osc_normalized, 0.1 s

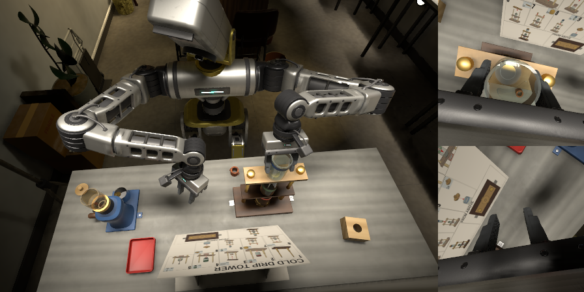R 404 -104 1003, 25 -23 -94, -68 -73 0, 40. L 371 190 1112, 35 1 -94, 3 -100 0, 62. Base. Camera 642 6 1705, -52 1 -86, 5 100 -2

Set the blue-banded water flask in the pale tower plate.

[0.000, 0.000, 0.000, 0.000, 0.000, 0.000, 0.28, 0.000, 0.000, 0.000, 0.000, 0.000, 0.000, -0.41, 0.000, 0.000, 0.000]
